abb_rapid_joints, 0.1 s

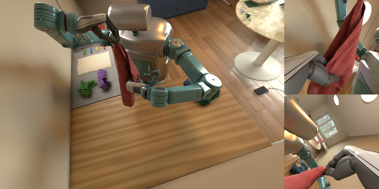R joints 135 0 -50 43 144 -95 -57, 417 71 507, -13 52 -85, -65 60 46, 0, tips 14 39 124, 22 50 126, 4 45 124. L joints 102 51 -65 100 148 -77 11, 414 111 276, -77 -38 -52, -44 90 0, 0, tips 16 -36 125, 22 -51 126, 5 -50 125. Torso joints 152. Base. Camera 789 379 818, -46 -30 -83, -39 91 -12
T_ROB_R: MoveAbsJ [134.6,-0.5,-50.0,43.5,143.7,-95.0,-57.2], vmax, fine, tool0;
T_ROB_R: g_MoveTo 0.0;
T_ROB_R: Set_thumb [14.4,38.7,124.2];
T_ROB_R: Set_index [21.6,50.4,125.7];
T_ROB_R: Set_middle [4.1,45.0,124.1];
T_ROB_L: MoveAbsJ [101.5,50.7,-64.9,100.0,147.5,-77.2,11.3], vmax, fine, tool0;
T_ROB_L: g_MoveTo 0.0;
T_ROB_L: Set_thumb [15.7,-36.2,125.0];
T_ROB_L: Set_index [21.9,-51.2,125.9];
T_ROB_L: Set_middle [4.9,-50.0,125.3];
Set_torso [151.6];
Set_base [0.0,0.0,0.0];

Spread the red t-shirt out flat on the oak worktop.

T_ROB_R: MoveAbsJ [133.9,3.1,-51.6,49.9,141.4,-89.3,-51.2], vmax, fine, tool0;
T_ROB_R: Set_thumb [20.4,76.6,102.1];
T_ROB_R: Set_index [18.0,23.8,110.6];
T_ROB_R: Set_middle [5.5,33.7,116.8];
T_ROB_L: MoveAbsJ [103.4,53.5,-65.7,100.5,147.1,-76.9,11.3], vmax, fine, tool0;
T_ROB_L: Set_thumb [20.3,-78.0,102.0];
T_ROB_L: Set_index [17.4,-23.2,110.6];
T_ROB_L: Set_middle [5.0,-36.8,117.6];
Set_torso [152.8];
